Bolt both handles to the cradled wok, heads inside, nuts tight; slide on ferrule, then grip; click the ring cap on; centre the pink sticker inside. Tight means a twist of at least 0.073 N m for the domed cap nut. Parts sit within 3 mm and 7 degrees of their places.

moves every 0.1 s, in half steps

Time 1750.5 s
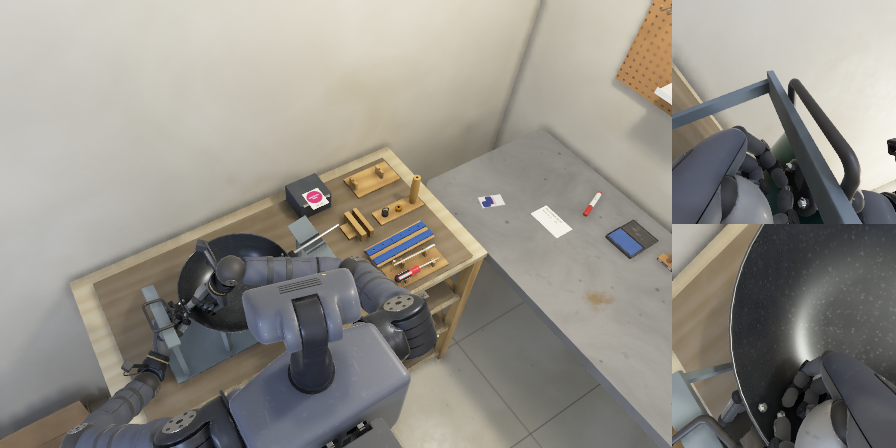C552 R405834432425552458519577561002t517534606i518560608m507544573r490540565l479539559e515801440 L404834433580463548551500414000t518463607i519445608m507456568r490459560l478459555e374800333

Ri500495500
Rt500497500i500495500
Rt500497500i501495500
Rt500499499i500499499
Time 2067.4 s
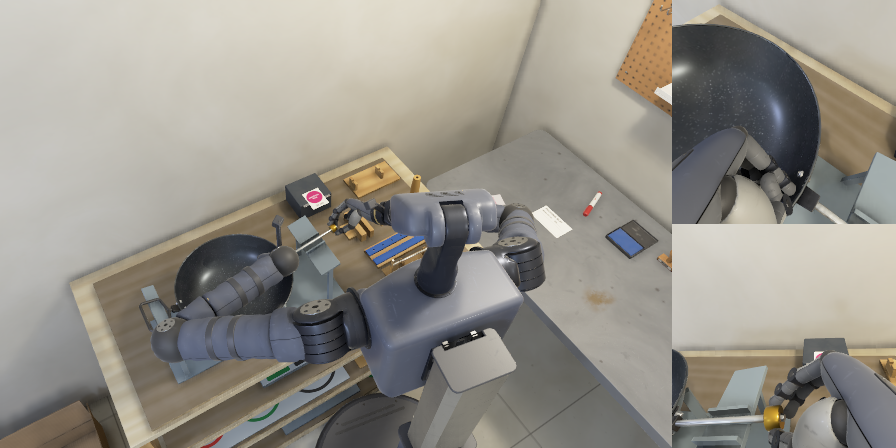C552 R502819492434572477463496593014t512529624i524560626m505558622r490543556l478541551e623796480 L466827468541575552591459488000t521456581i517450625m506456574r490460566l478461560e415777381

Li501510497
Li501508497
hold
Li501505498
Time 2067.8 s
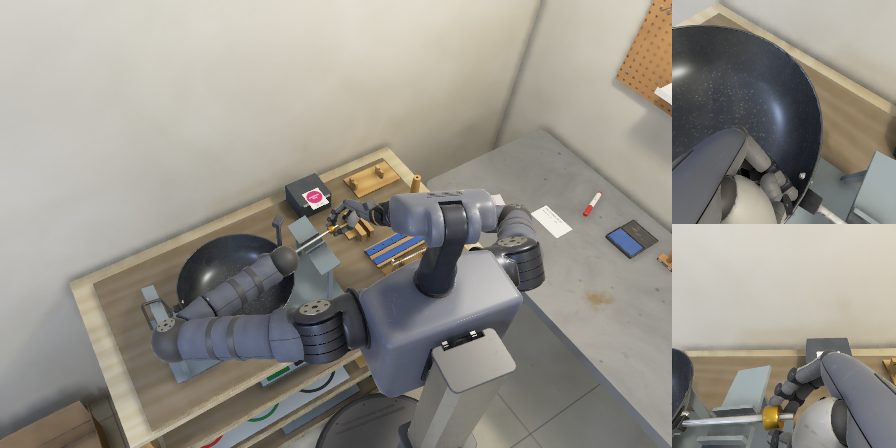C552 R501819491434572477463496593014t512529624i525560626m505557622r490543556l478541551e623796480 L466827468541575552590459488000t521456580i518455624m506456574r490460566l478461560e415778382

Rt503517495m500498500
hold
Li500502499
hold
Rt502514496i498490497
R500498500t501506499i499496499m500499500
R504498502t500499500i500501500m500501500
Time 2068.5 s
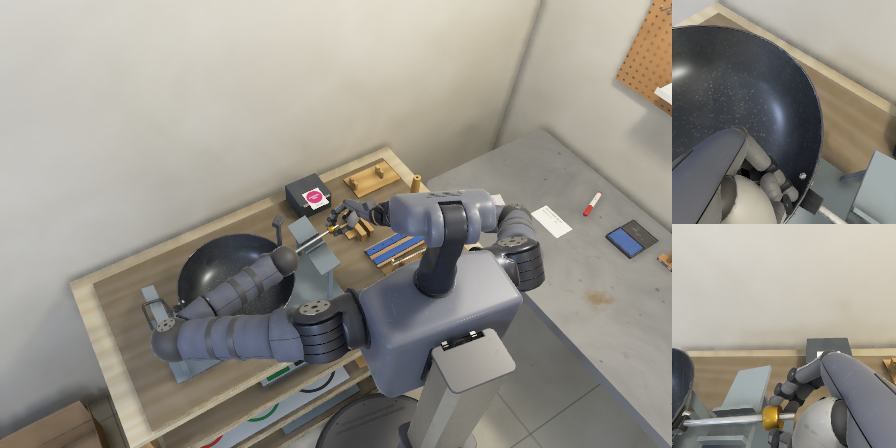C552 R501819491434571477463496593014t512529624i525560626m505558622r490543556l478541551e623796480 L467827468541575552590459488000t521456580i518456623m506456574r490460566l478461560e415778382

R505496502t501498500i500502500m500502500 Li500501500
R507496503t501497500i500503500m500504500
R506498505t500496500i500504500m500505501 Li500499500
R505500504t501492500i499511499m500510501r500500503l500500502 Li499497501
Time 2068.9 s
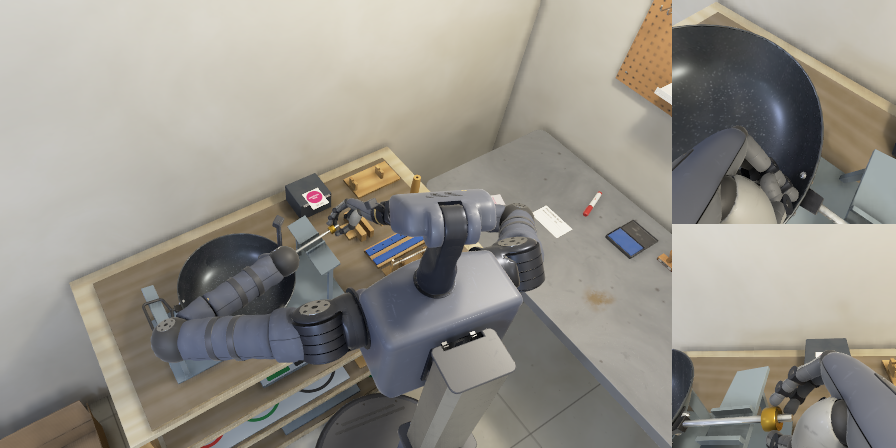C552 R502819492434571476463496593021t512526624i525564626m505561623r490543556l478541551e624796480 L467827468541575552590459488000t521456580i518456623m506456574r490460566l478461560e415778382

R503500503t502495500i499509499m501509502r500499504l500499503
Rm501507502r500498507l501498506 Li499496501
R502500501t502500500m501504501
Rm500502501r500500504l500500503 Li499498501
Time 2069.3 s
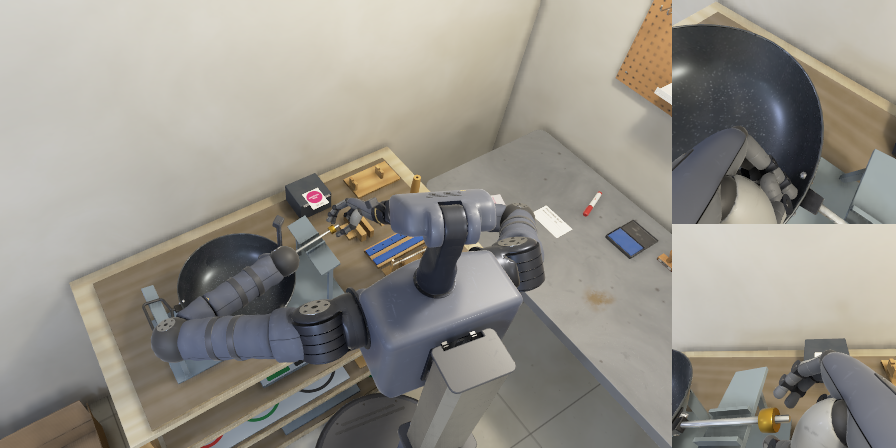C552 R503819492434571476463496593036t514521624i524572625m506571625r490541562l479539556e624795480 L467827468541575552590459488000t521456580i517452624m506456574r490460566l478461560e415778382

Rr500500502l500500502 Li500499501
Rr500500502l500500502 Li500501500
hold
Rr500500501
Rt500498500i500502500m500503500l501500501
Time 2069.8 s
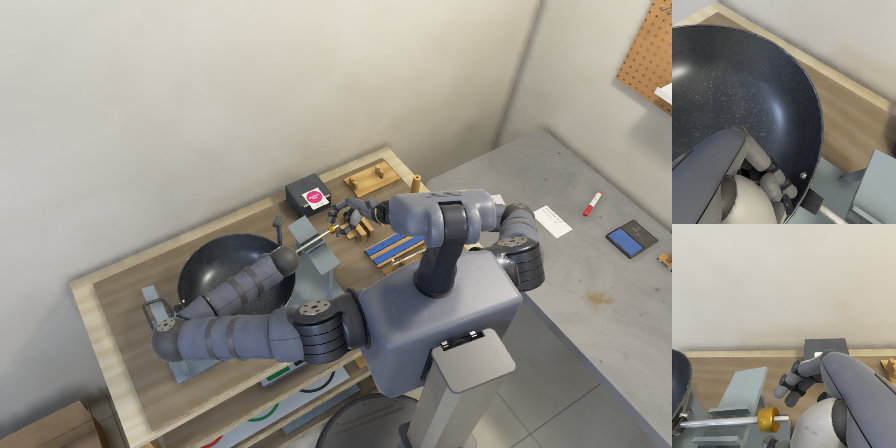C552 R503819492434571476463496593036t515521624i524573625m506572625r490541565l478539559e625795480 L467827468541575552590459488000t521456580i517452625m506456574r490460566l478461560e415778382

R505498502
R513496506m500502500r500499501
R523492513
R533490519
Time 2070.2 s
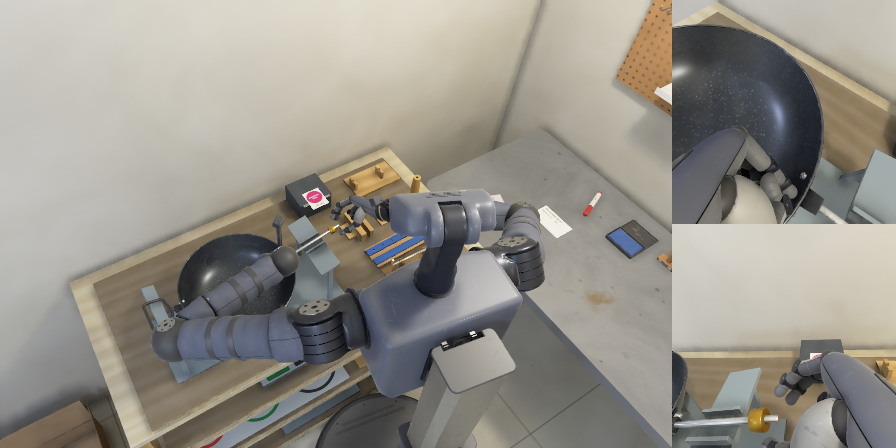C552 R506818494434571476463496593040t515519624i524574625m506574625r490540566l479539560e627794480 L467827468541575552590459488000t521456580i517452625m506456574r490460566l478461560e415778382

R553486533
R572482544499502497500
R580484560503504488500
R579488573507508479500e545438503
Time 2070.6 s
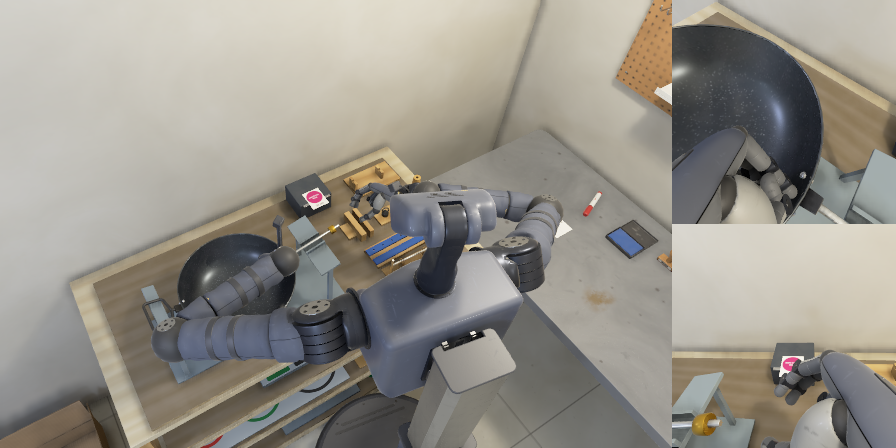C552 R522815505438575479465497594040t515519624i524575625m506574625r490540566l479539560e639785478 L467827468541575552590459488000t521456580i517452625m506456574r490460566l478461560e415778382

R578494581509510471500
R576496585508512467500
R575496586508512467500
R577498587508512467500
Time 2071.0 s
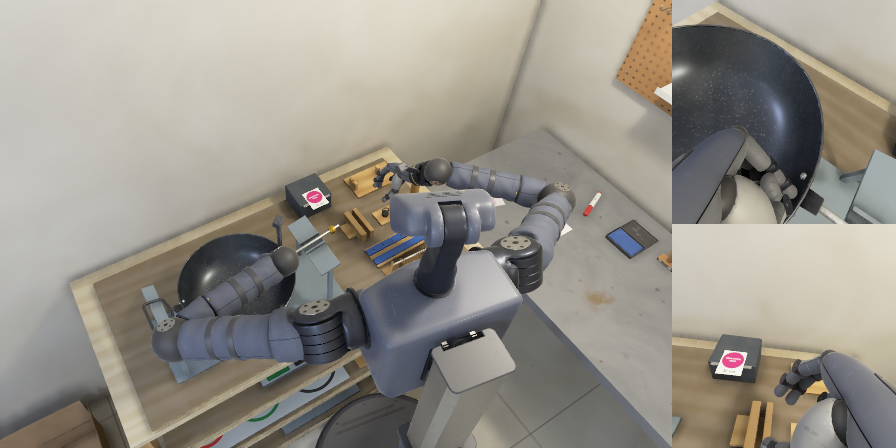C552 R539814524456589489472498596040t515519624i524575625m506574625r490540566l479539560e644775480 L467827468541575552590459488000t521456580i517452625m506456574r490460566l478461560e415778382

R577498587508512467500
R575498586507514466500
R574498588505514465500e489474515
R572498587505512465500e484478517
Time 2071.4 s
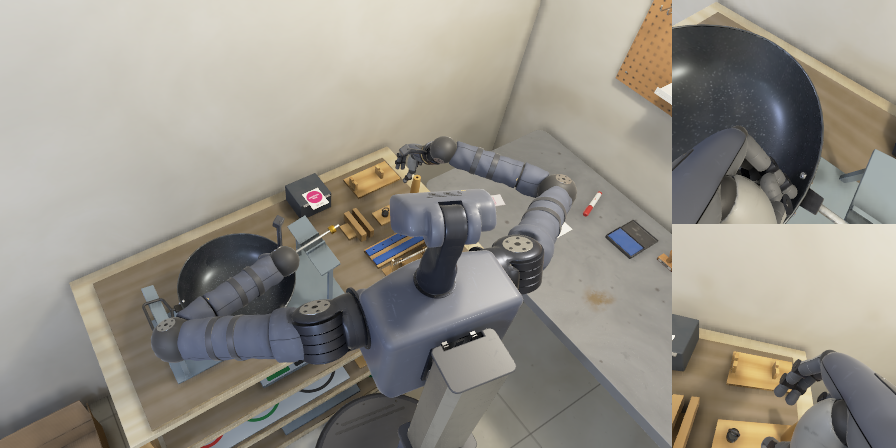C552 R557814544479598496482500598040t515519624i524575625m506574625r490540566l479539560e643769482 L467827468541575552590459488000t521456580i517452625m506456574r490460566l478461560e415778382

R571500585504512467500e482482516
R567504581503512469500e474486519
R550520560504508476500
R527542532504504486500
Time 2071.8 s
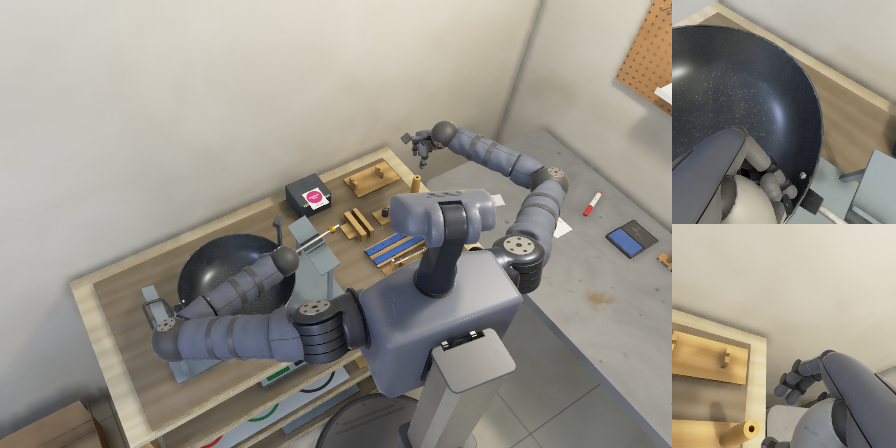C552 R570817559499600499488501599040t515519624i524575625m506574625r490540566l479539560e638767485 L467827468541575552590459488000t521456580i517452625m506456574r490460566l478461560e415778382

R512546512
R502538501
R498522499
hold
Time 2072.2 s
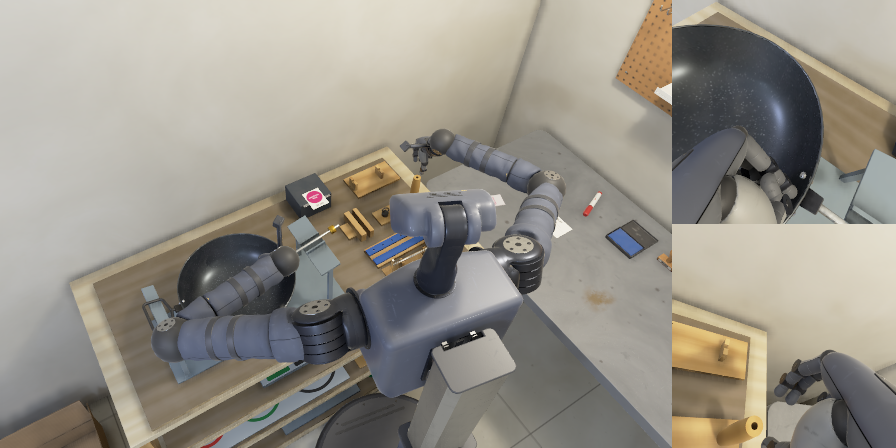C552 R571824560500600500489500599040t515519624i524575625m506574625r490540566l479539560e637770485 L467827468541575552590459488000t521456580i517452625m506456574r490460566l478461560e415778382

hold
hold
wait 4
R501512498
R501526498
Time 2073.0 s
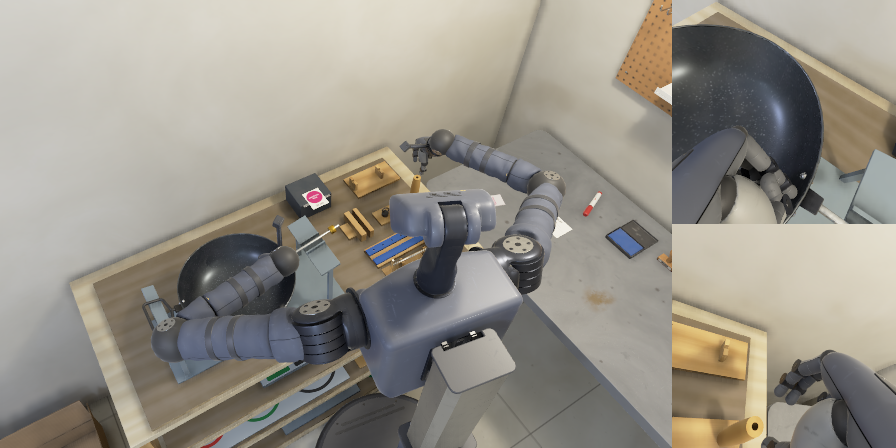C552 R571825560500600500489500599040t515519624i524575625m506574625r490540566l479539560e637770485 L467827468541575552590459488000t521456580i517452625m506456574r490460566l478461560e415778382

R500544500498502499500
R500552500
R501548498
R501538498
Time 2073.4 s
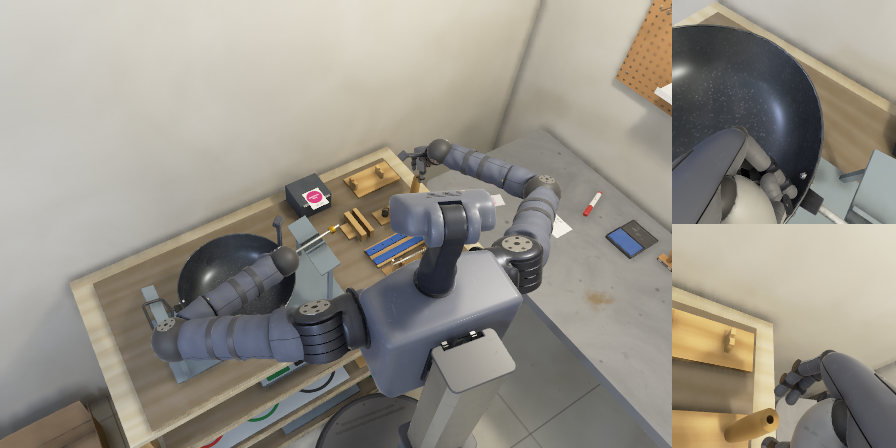C552 R571835560500600499490501599040t515519624i524575625m506574625r490540566l479539560e636774485 L467827468541575552590459488000t521456580i517452625m506456574r490460566l478461560e415778382

R498530499
R500524500
R500520500
R500514500
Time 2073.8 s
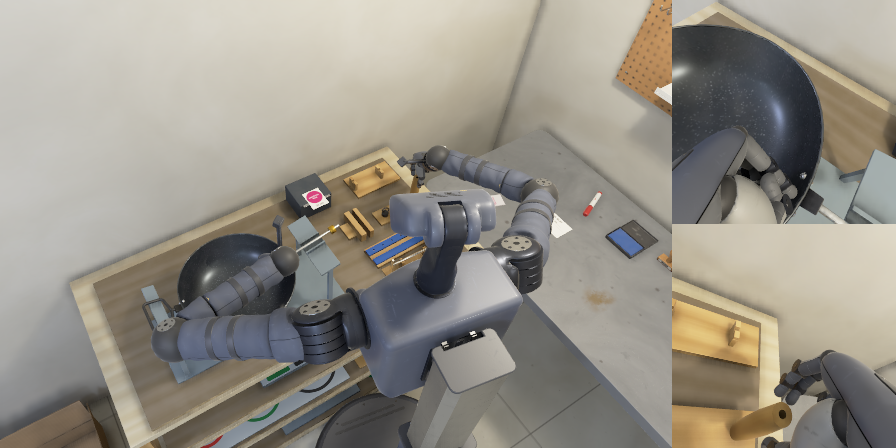C552 R571841560500600499490501599040t515519624i524575625m506574625r490540566l479539560e635777485 L467827468541575552590459488000t521456580i517452625m506456574r490460566l478461560e415778382

hold
hold
hold
Rt500505500i500495500m500495500
hold
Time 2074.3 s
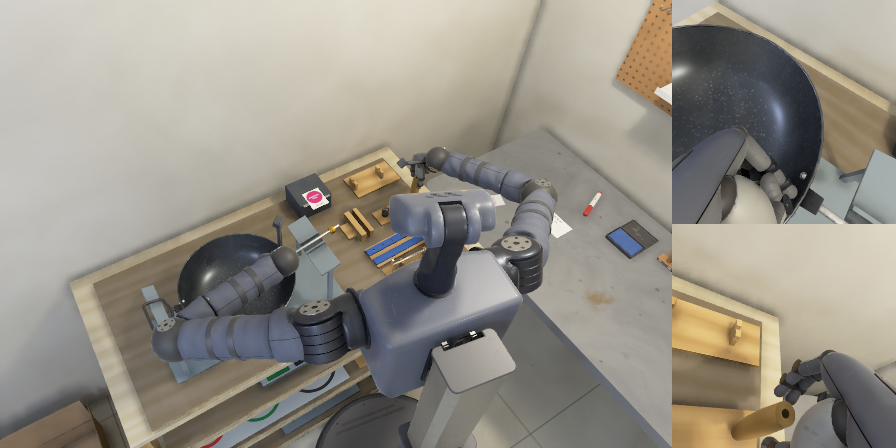C552 R571841560500600499490501599038t515520624i524574625m506573625r490540566l479539560e635777485 L467827468541575552590459488000t521456580i517452625m506456574r490460566l478461560e415778382

Ri500495500m500495500
Rt500504500i500495500m500495500
Ri500495500m500495500
Rt500503500i500495500m500495500
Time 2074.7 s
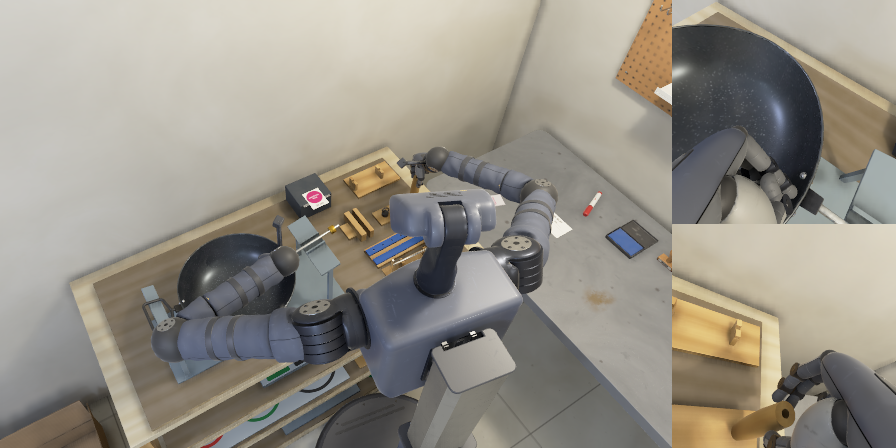C552 R571841560500600499490501599026t515525624i524566625m506566625r490540566l479539560e635777485 L467827468541575552590459488000t521456580i517452625m506456574r490460566l478461560e415778382

Rt500503500i500495500m500495500
Rt500504500i500495500m500495500
Rt500499500i500499500m500495500
Rm500494500
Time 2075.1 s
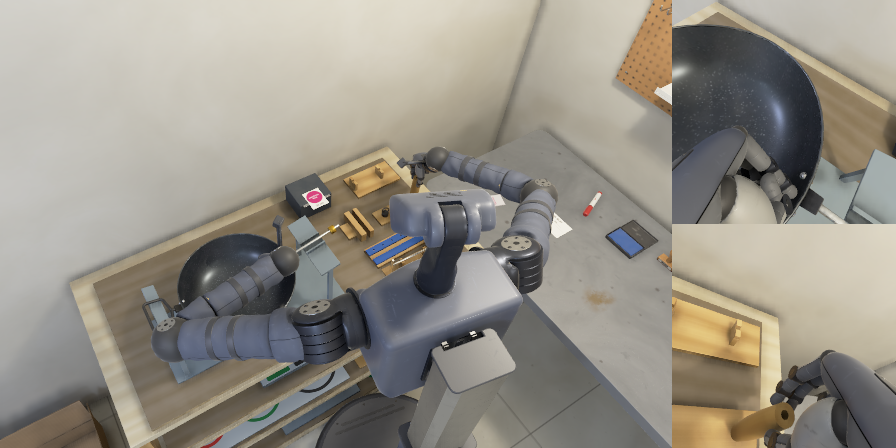C552 R571841560500600499490501599020t514526624i524563626m506561626r490540566l479539560e635777485 L467827468541575552590459488000t521456580i517452625m506456574r490460566l478461560e415778382

Rt502514497i499492498m500495498r500501499l500500499
Rt503526492i498487496m500491495r500500497l500500497
Rm500493495
Rt502525491i497486495m499491495r500500497l501500497
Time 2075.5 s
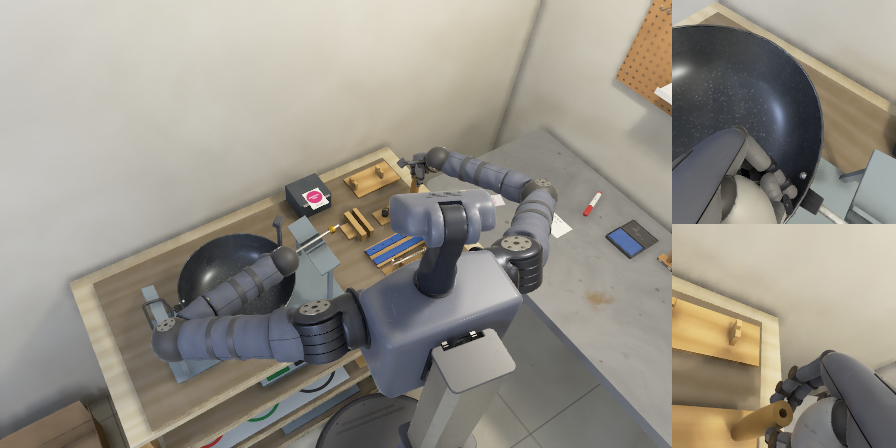C552 R571841560500600499490501599016t515529624i524562626m507559625r490540564l479539557e635777485 L467827468541575552590459488000t521456580i517452625m506456574r490460566l478461560e415778382

Rr500500497l501501498
Rr500500497l501501498
Rt504524492m500490495r500500497l500500498
R501498498
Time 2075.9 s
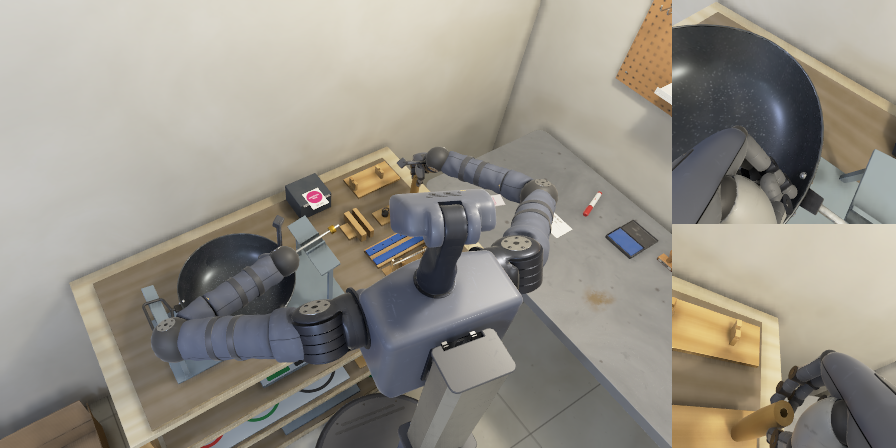C552 R571841560500600499490501599016t514530624i524562626m506559625r490540561l479540555e635777485 L467827468541575552590459488000t521456580i517452625m506456574r490460566l478461560e415778382

R501492498r500501497l500500498e504490502
R500482500
R499468502
R500458500r500501498l500501498 Li500499500
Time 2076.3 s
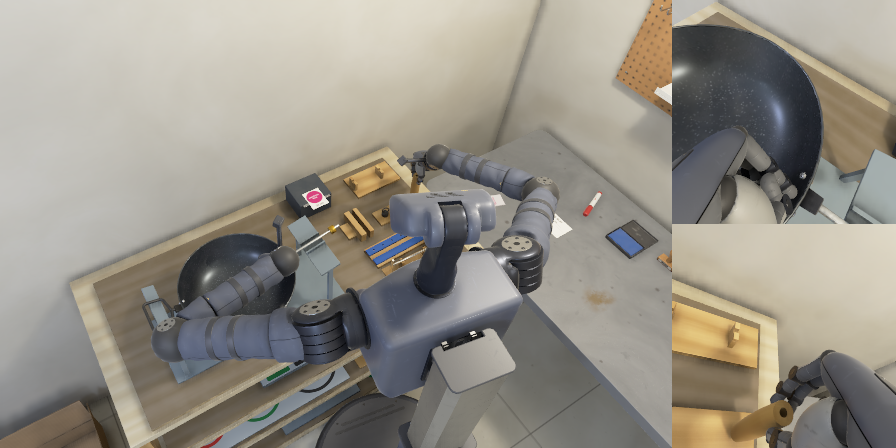C552 R571838559500600499490501599016t514530624i524562626m506559625r490541558l479540553e635775485 L467827468541575552590459488000t521456580i517452625m506456574r490460566l478461560e415778382

R500448500
R499436497
R499426497500498504500r499502499l500501499
R493430486498496514500
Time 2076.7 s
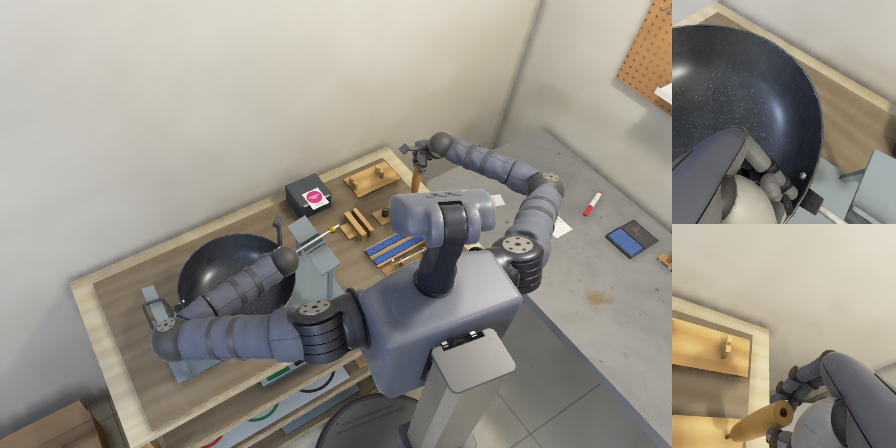C552 R570824559499600500489500599016t514530624i524562626m506559625r490542556l478541551e638770485 L467827468541575552590459488000t521456580i518454624m506456574r490460566l478461560e415778382

R485452469496490529500e539482481
R478472455494486539500t504525491i497484494 Li499497501
R476482450490486546500t505529488i497482493m499488494
R475488449489484550500t505532486i497481492m499486493
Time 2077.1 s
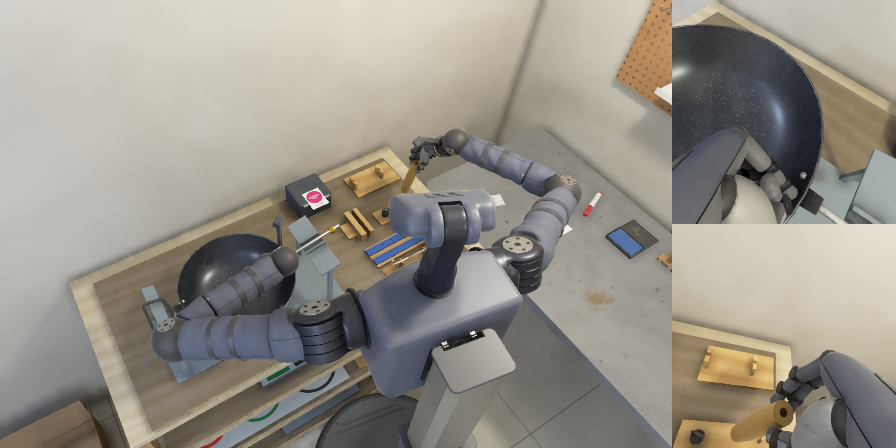C552 R565817550473596494480501598016t514530624i524562626m506559625r489543556l478542551e647768479 L467827468541575552590459488000t521456580i517453624m506456574r490460566l478461560e415778382

R473490448489484550500t506533486i497480492
R471490447487484549500
R471490447484484550500
R473490448484486550500
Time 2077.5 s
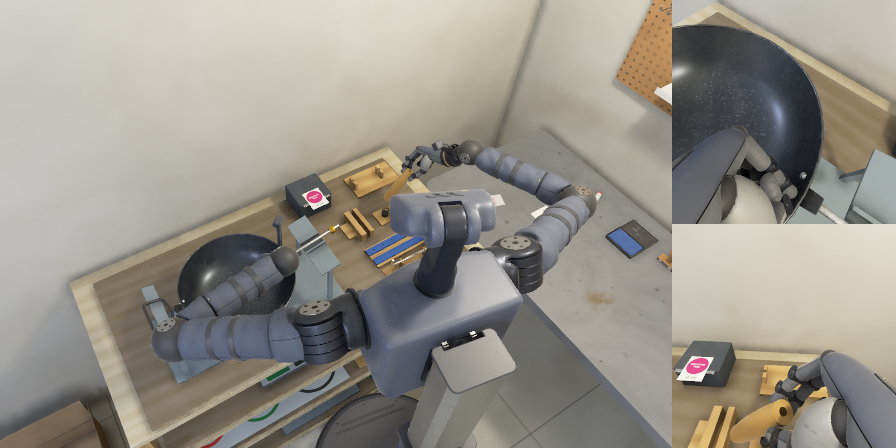C552 R558814538442579480468501595015t514530624i525562626m505558625r489543556l478542551e654771473 L467827468541575552590459488000t521456580i517452625m506456574r490460566l478461560e415778382

R472490450483486547500
R470492449481484546500 Li500499500
R468492450479484547500 Li500501500
R468492450477484547500i495479491 Li500499500
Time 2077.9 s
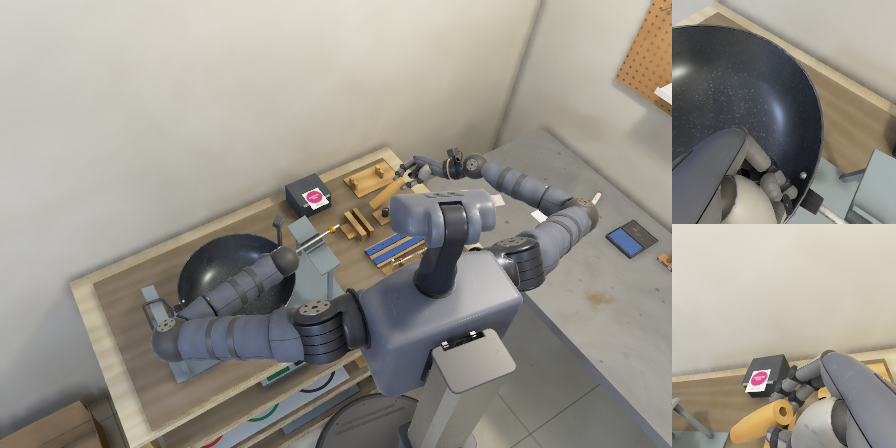C552 R551811527422551463458501591015t514530624i525562626m505558625r489543556l478542551e656778468 L467827468541575552590459488000t521456580i517453624m506456574r490460566l478461560e415778382

R467492448478484545500 Li500499500
R467496452481488537500
R461502460487492525500e482540492
R461504469494496513500
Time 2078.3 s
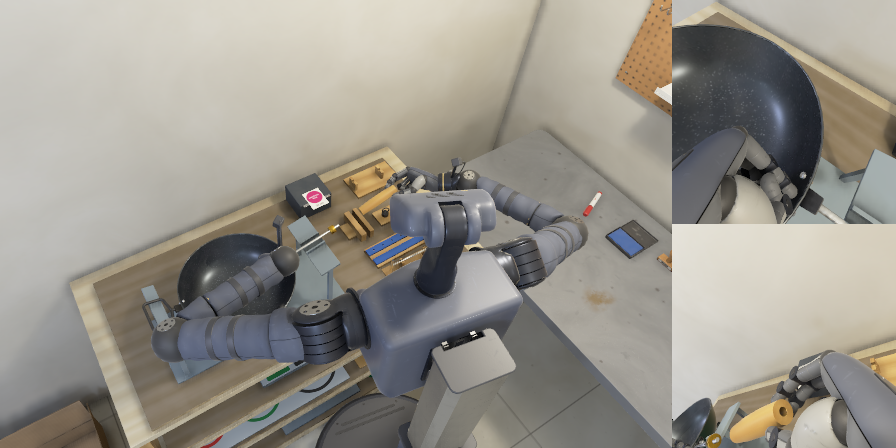C552 R543809516416523451450501586015t515530624i523563626m505558624r489543556l478542551e652790464 L467827468541575552590459488000t521456580i517452624m506456574r490460566l478461560e415778382

R468506479498498505500 Li499497501
R482504487t503526490i498482493m501492496 Li500500501
R494502495t502523492i498483494m501493497
hold
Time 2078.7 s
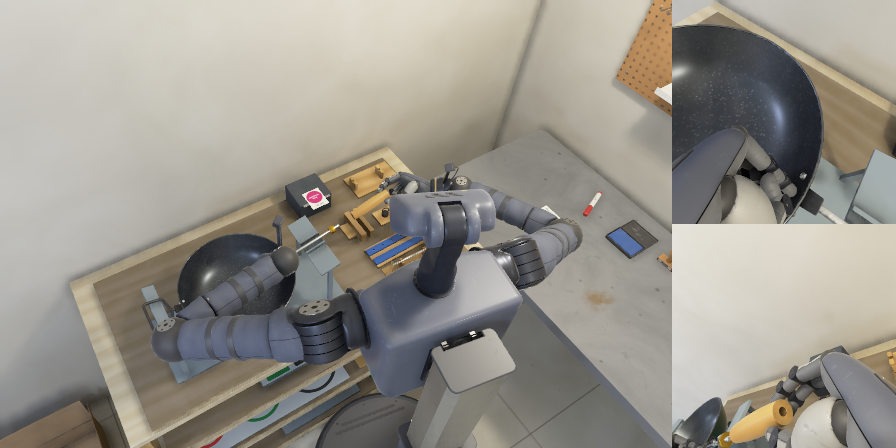C552 R538810513416521450449500586015t515530624i524563626m505558625r489543556l478542551e651792464 L467827468541575552590459488000t521456580i517451625m506456574r490460566l478461560e415778382

hold
hold
R487506490
R475512482502502501500
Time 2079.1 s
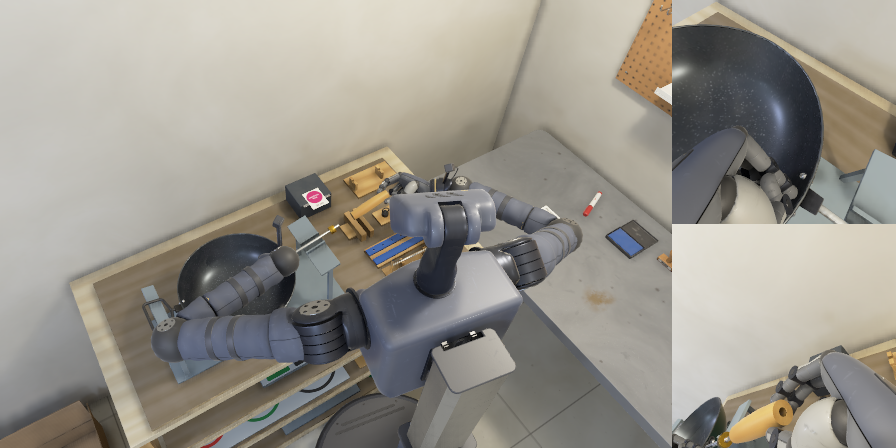C552 R537810513416521450449500586015t514530624i524563626m506558625r489543556l478542551e650793465 L467827468541575552590459488000t521456580i518453624m506456574r490460566l478461560e415778382

R471512481
R476510485500502500500
R481506489 Li499499500
R484504491
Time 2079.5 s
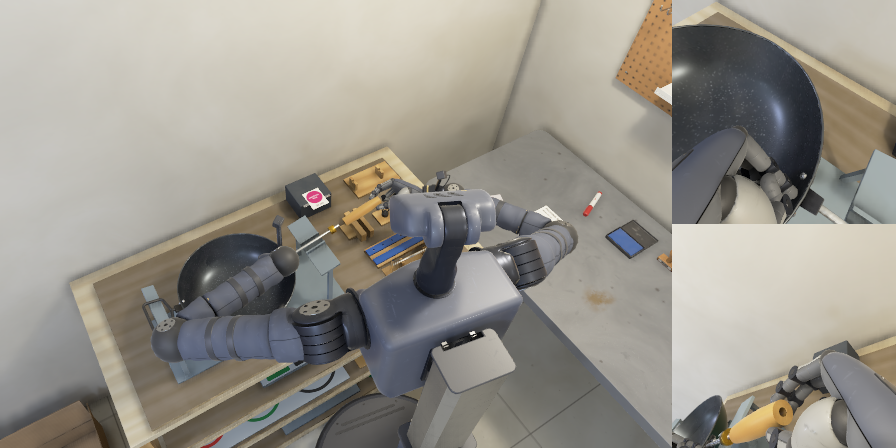C552 R532813509415521451450500587015t514530624i524563626m506558625r489543556l478542551e648795465 L467827468541575552590459488000t521456580i517453624m506456574r490460566l478461560e415778382

R488502492
R494502495
R495500496
R495502496 Li499497501
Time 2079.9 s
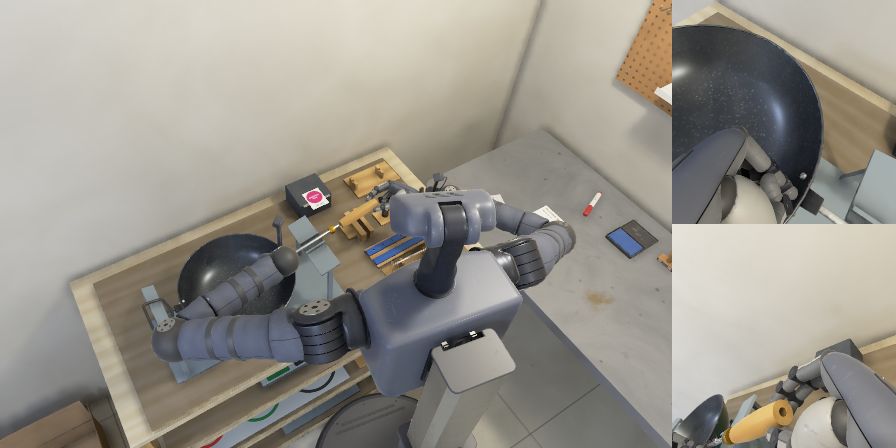C552 R530813508415521451450500587015t514530624i524563626m506558625r489543556l478542551e648796465 L467827468541575552590459488000t521456580i517454624m506456574r490460566l478461560e415778382

R496500498
R498500499 Li499497501
R498500499
Li500501500
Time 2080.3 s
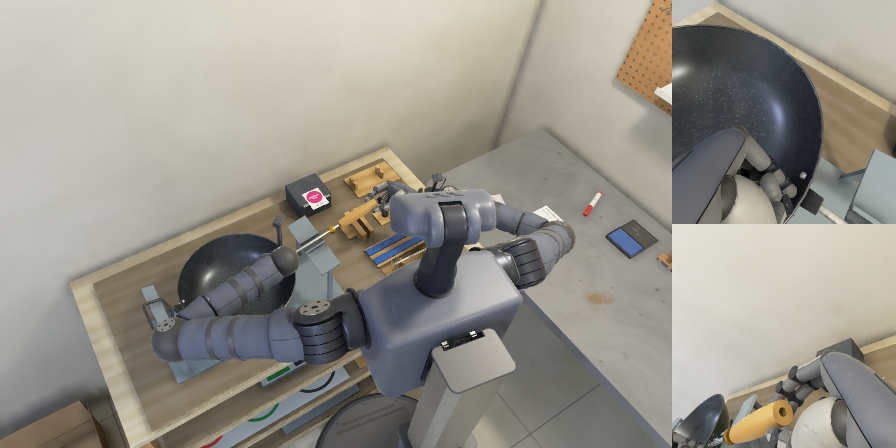C552 R529813508415521451450500587015t514530624i524563626m506558625r489543556l478542551e647796465 L467827468541575552590459488000t521456580i517451625m506456574r490460566l478461560e415778382

R498500499
R498502499
R499502497
R499500497
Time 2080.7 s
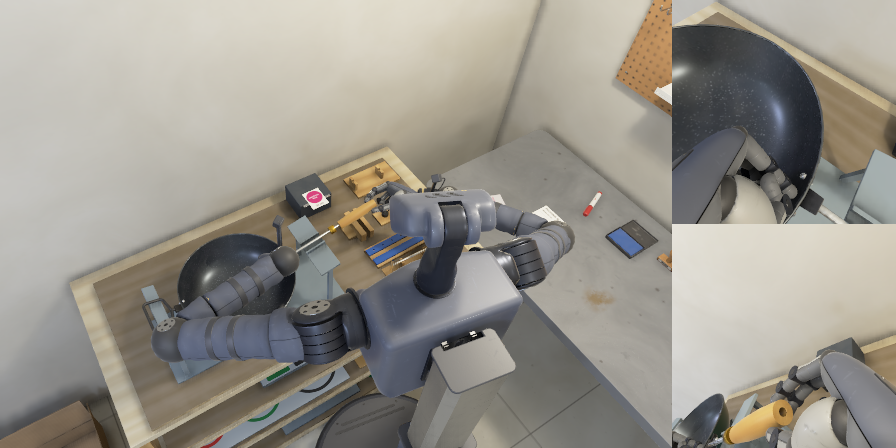C552 R529814507415521451450500587015t514530624i524563626m506558625r489543556l478542551e647796465 L467827468541575552590459488000t521456580i517452625m506456574r490460566l478461560e415778382

hold
R498498499
hold
R497500501
R498502499
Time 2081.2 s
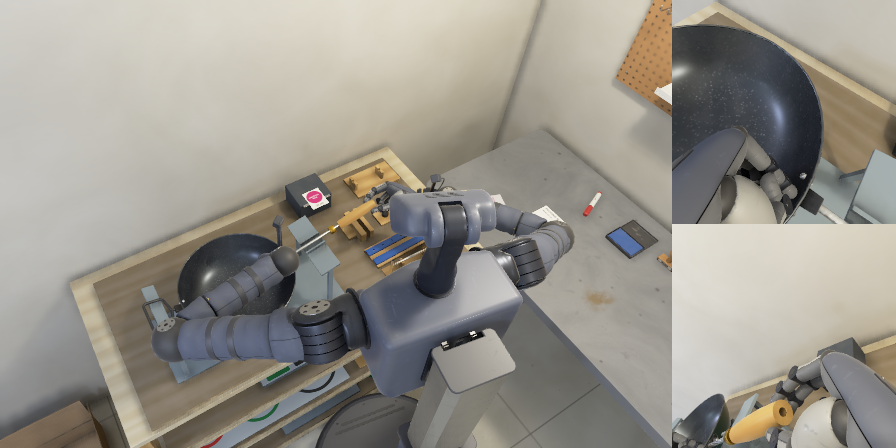C552 R528813507415521451450500587015t514530624i524563626m506558625r489543556l478542551e647796465 L467827468541575552590459488000t521456580i517452625m506456574r490460566l478461560e415778382

hold
R501500498 Li500501500
R499498497
hold
R498498499
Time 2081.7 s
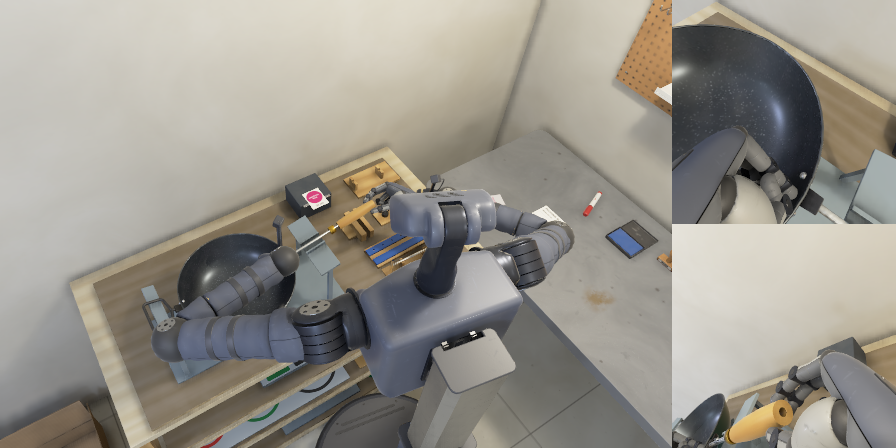C552 R528814507415521451450500587015t514530624i524563626m506558625r489543556l478542551e647796465 L467827468541575552590459488000t521456580i517453624m506456574r490460566l478461560e415778382

R498500499 Li500499500
Rt504523492i497483493m500494497
R498502499 Li500498501
hold
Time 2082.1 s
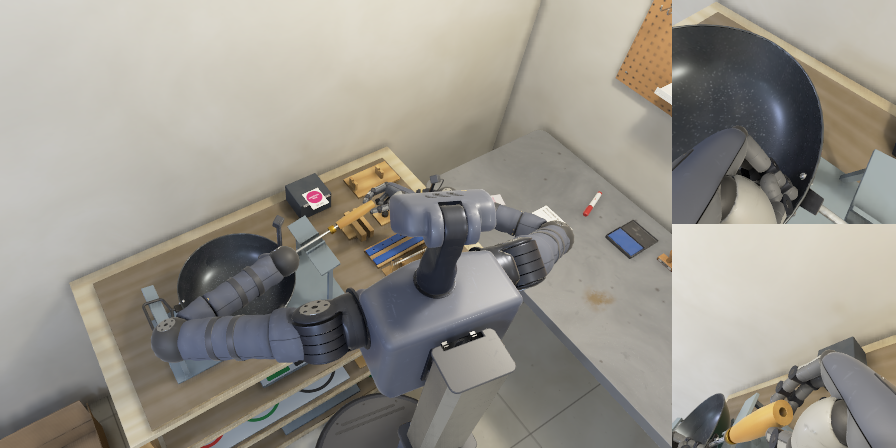C552 R528814507415521451450500587015t514530624i524562626m506558625r489543556l478542551e647796465 L467827468541575552590459488000t521456580i518454624m506456574r490460566l478461560e415778382

hold
Li499498501
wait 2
R497500497 Li500501500
R494500495 Li500501500
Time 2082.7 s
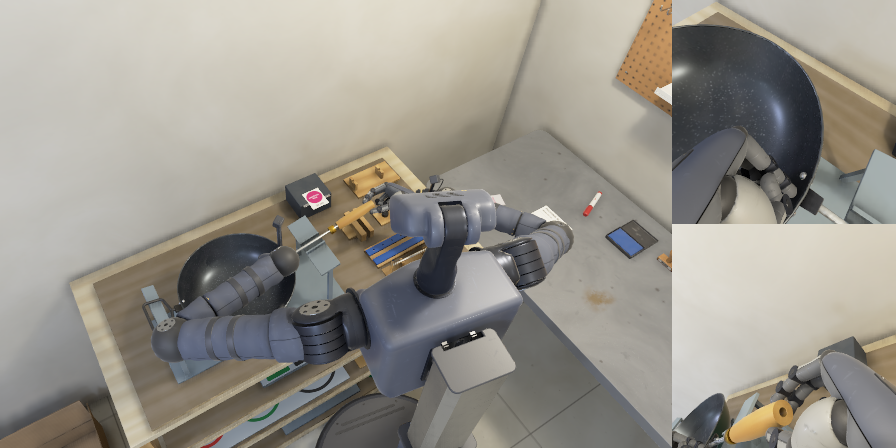C552 R527814506415521451450500587015t514530624i524562625m506558625r489543556l478542551e646796465 L467827468541575552590459488000t521456580i517451625m506456574r490460566l478461560e415778382

R489500495
R485500493
R484502493
R484502491
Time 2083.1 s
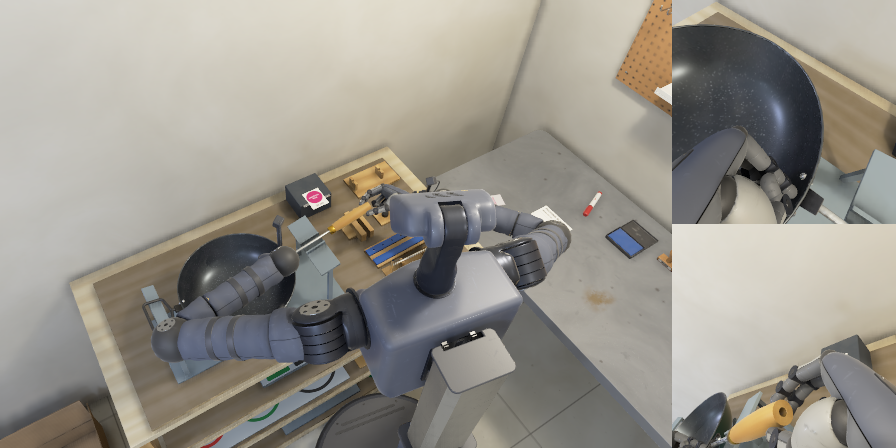C552 R525814505415521451450500587015t514530624i524562625m506558625r489543556l478542551e645797466 L467827468541575552590459488000t521456580i517452625m506456574r490460566l478461560e415778382

R484500491
R484500493
R482502492
R481504489
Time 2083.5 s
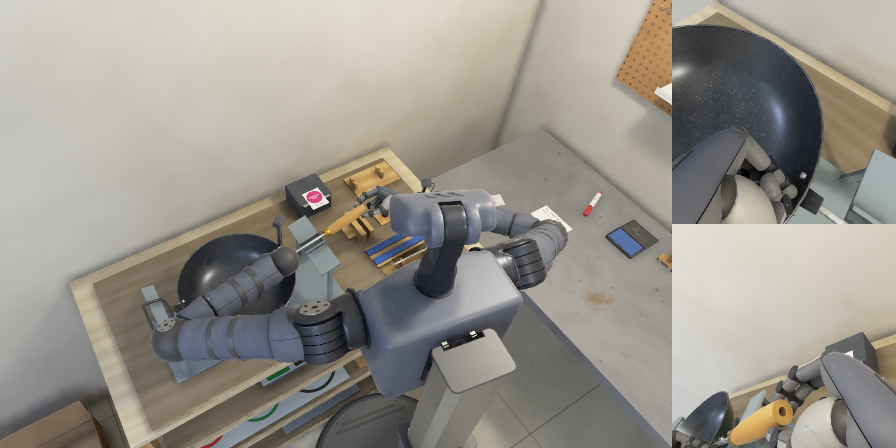C552 R521815503415521451450500587015t514530624i524562625m506558625r489543556l478542551e643797467 L467827468541575552590459488000t521456580i517452625m506456574r490460566l478461560e415778382

R481504489e490500507
R479504488e490500508
R478504486e488502508
R476504485t505527490i496481492m500492497e488504508
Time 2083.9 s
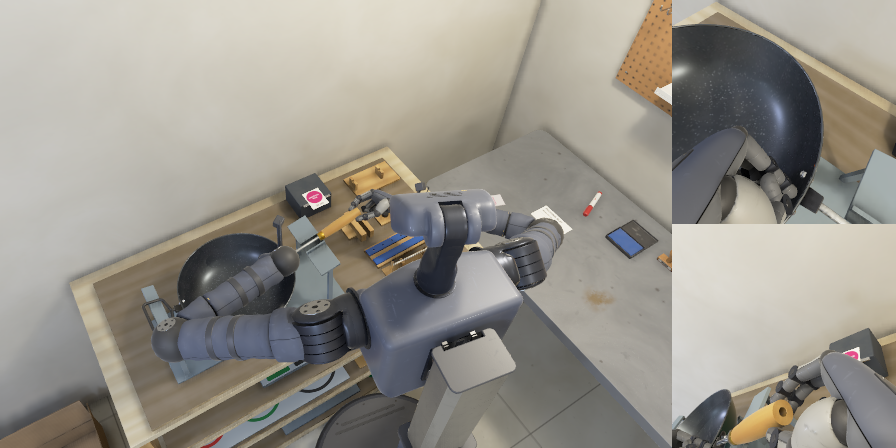C552 R517816501415521451450500587015t514530624i524562625m506559625r489543556l478542551e641798469 L467827468541575552590459488000t521456580i517452625m506456574r490460566l478461560e415778382

R478504486t505530488i496479491m500490496e488502508
R478504486t506533485i496477490m500489495e488502508
R482502487e489502506
R486500492e492502503
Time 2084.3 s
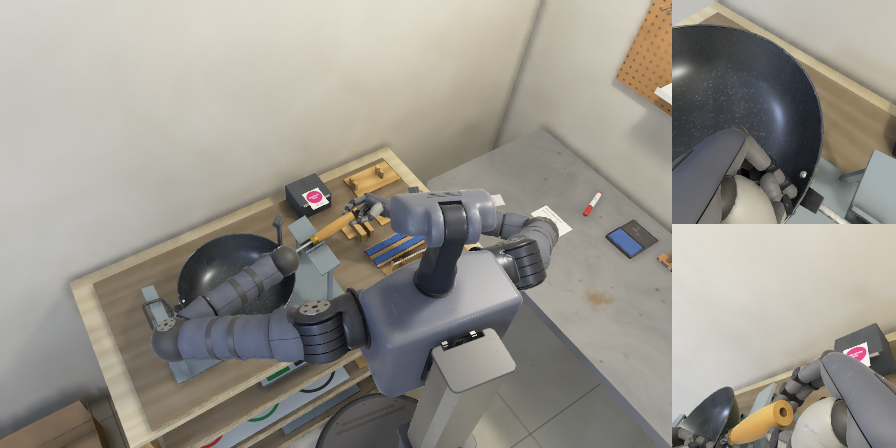C552 R513817498415521451450500587016t514530624i519563625m505558625r489543556l478542551e638798470 L467827468541575552590459488000t521456580i517452625m506456574r490460566l478461560e415778382

Ri501478491e495500502
hold
hold
Rt504533486
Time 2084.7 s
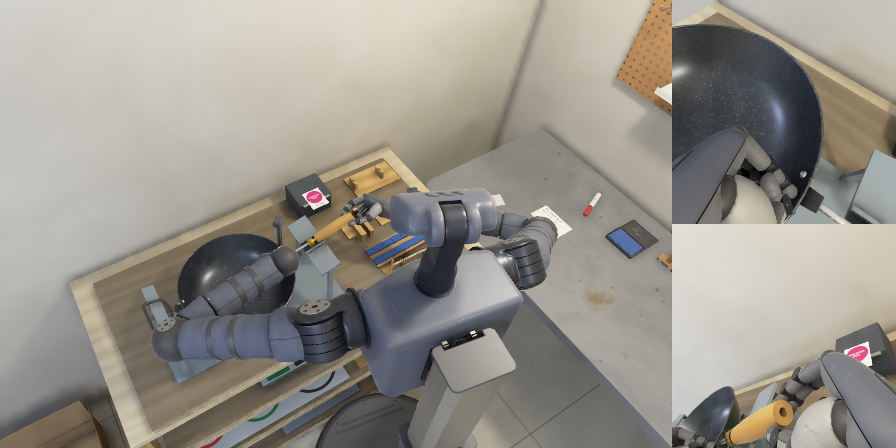C552 R512817498415521451450500587016t515530624i520563625m506558625r489543556l478542551e638798471 L467827468541575552590459488000t521456580i517452625m506456574r490460566l478461560e415778382

hold
hold
hold
hold
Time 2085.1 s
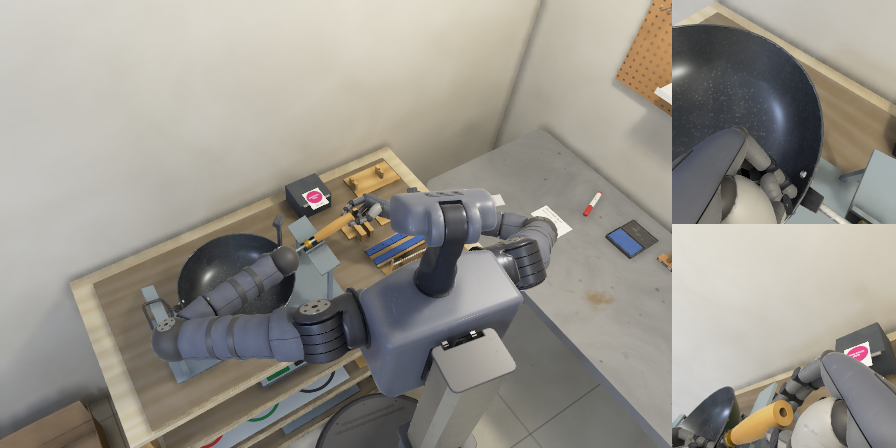C552 R512817498415521451450500587016t514530624i520563625m506559625r489543556l478542551e638798471 L467827468541575552590459488000t521456580i517452625m506456574r490460566l478461560e415778382

hold
hold
Rt503533486
hold
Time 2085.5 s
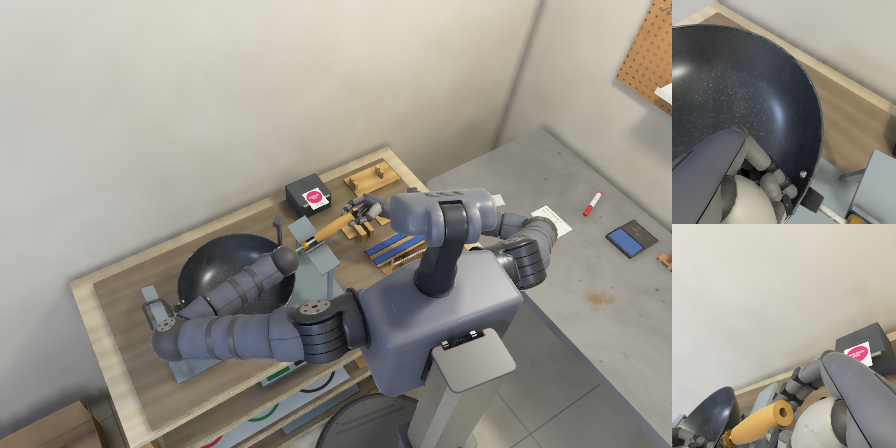C552 R512817498415521451450500587016t514530624i520563625m506559625r489543556l478542551e638798471 L467827468541575552590459488000t521456580i517452625m506456574r490460566l478461560e415778382

Li500501500
hold
hold
hold
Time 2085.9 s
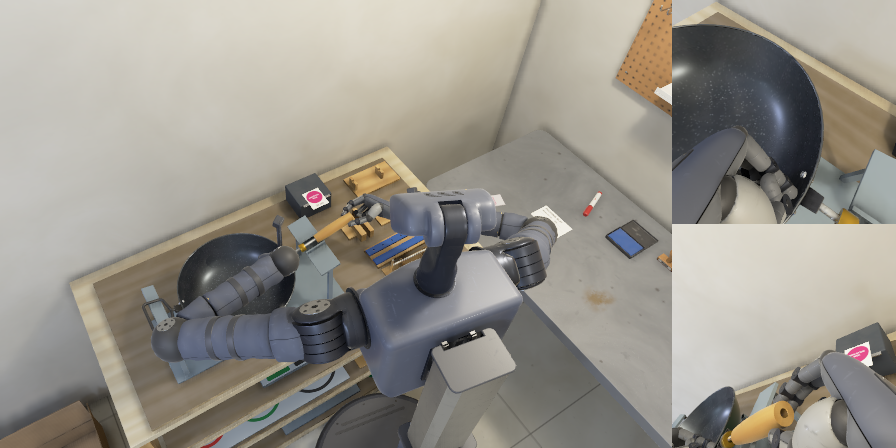C552 R512817498415521451450500587015t511530623i520563625m506559625r489543556l478542551e638798471 L467827468541575552590459488000t521456580i517453624m506456574r490460566l478461560e415778382

hold
hold
hold
Li500499500
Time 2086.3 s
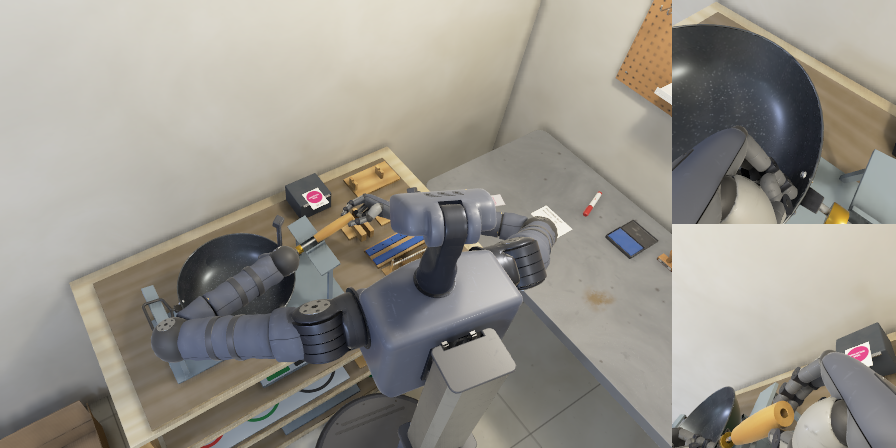C552 R512817498415521451450500587015t511530623i520563625m506559625r489543556l478542551e638798471 L467827468541575552590459488000t521456580i517453624m506456574r490460566l478461560e415778382

hold
hold
hold
Li500498501
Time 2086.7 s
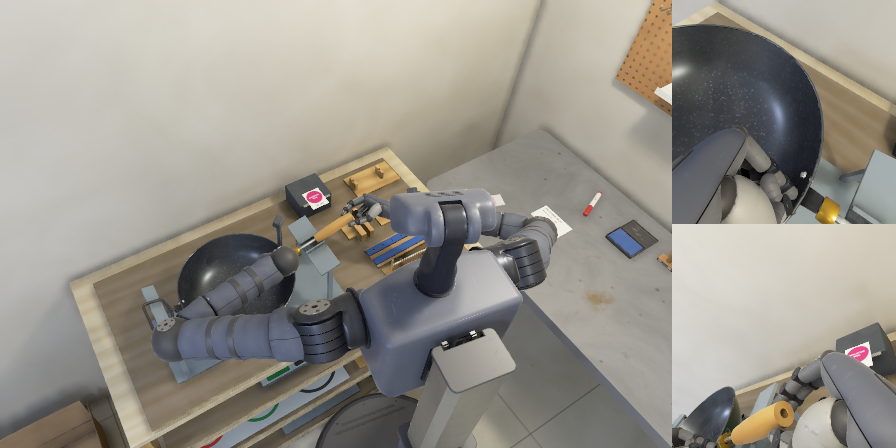C552 R512817498415521451450500587015t511530623i520563625m506559625r489543556l478542551e638798471 L467827468541575552590459488000t521456580i518454624m506456574r490460566l478461560e415778382

Rt507532486m500488494 Li499497501
R495500496
R488502492
R482504487
